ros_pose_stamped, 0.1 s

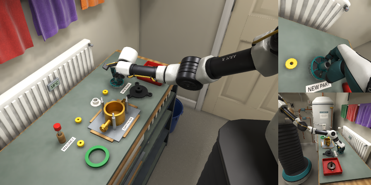R 495 -624 54, 0 0 -100, 57 -82 0, 14, tips 15 27 124, 15 67 125, 6 45 63, -10 43 56, -22 42 51. Base. Camera 336 234 756, 3 -74 -67, -100 -6 2
pose: {position: {x: 0.4954, y: -0.6244, z: 0.0537}, orientation: {x: 0.954, y: 0.300, z: 0.000, w: 0.001}}
gripper: {position: 0.0139}
thumb: {thumb_x: 0.0149, thumb_y: 0.0268, thumb_z: 0.1242}
index: {index_x: 0.0149, index_y: 0.0667, index_z: 0.1252}
middle: {middle_x: 0.0062, middle_y: 0.0446, middle_z: 0.0628}
ring: {ring_x: -0.0104, ring_y: 0.0432, ring_z: 0.0557}
little: {little_x: -0.0220, little_y: 0.0420, little_z: 0.0510}
base: {forward: 0.0000, left: 0.0000, turn_left: 0.000}

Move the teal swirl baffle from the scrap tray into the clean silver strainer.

pose: {position: {x: 0.4948, y: -0.6245, z: 0.0562}, orientation: {x: 0.954, y: 0.300, z: 0.000, w: 0.001}}
gripper: {position: 0.0167}
thumb: {thumb_x: 0.0149, thumb_y: 0.0242, thumb_z: 0.1242}
index: {index_x: 0.0149, index_y: 0.0692, index_z: 0.1252}
middle: {middle_x: 0.0062, middle_y: 0.0446, middle_z: 0.0627}
ring: {ring_x: -0.0101, ring_y: 0.0426, ring_z: 0.0556}
little: {little_x: -0.0216, little_y: 0.0420, little_z: 0.0512}
base: {forward: 0.0000, left: -0.0002, turn_left: 0.000}
